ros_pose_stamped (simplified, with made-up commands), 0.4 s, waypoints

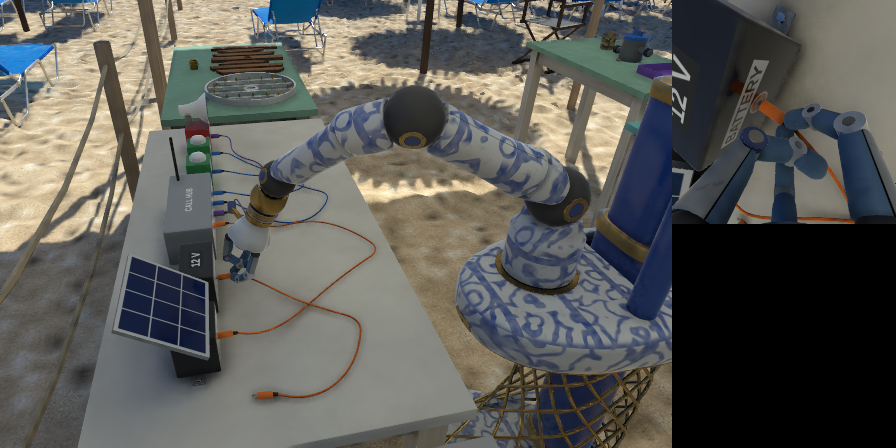R 660 -202 51, 45 -3 -89, -89 6 -45, 16, tips 0 28 103, 7 5 138, -9 6 139. Base. Camera 638 680 735, -20 -82 -54, -97 23 1
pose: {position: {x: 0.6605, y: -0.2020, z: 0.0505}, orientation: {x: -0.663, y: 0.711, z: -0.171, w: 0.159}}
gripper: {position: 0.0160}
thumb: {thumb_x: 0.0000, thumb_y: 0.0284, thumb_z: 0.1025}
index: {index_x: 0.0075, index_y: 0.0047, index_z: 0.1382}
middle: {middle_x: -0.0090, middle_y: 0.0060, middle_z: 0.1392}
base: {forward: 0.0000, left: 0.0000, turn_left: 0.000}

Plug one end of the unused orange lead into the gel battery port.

pose: {position: {x: 0.6740, y: -0.2015, z: 0.0538}, orientation: {x: -0.663, y: 0.711, z: -0.173, w: 0.161}}
gripper: {position: 0.0030}
thumb: {thumb_x: 0.0000, thumb_y: 0.0285, thumb_z: 0.1020}
index: {index_x: -0.0071, index_y: -0.0034, index_z: 0.1275}
middle: {middle_x: 0.0061, middle_y: -0.0020, middle_z: 0.1282}
base: {forward: -0.0001, left: 0.0000, turn_left: 0.000}
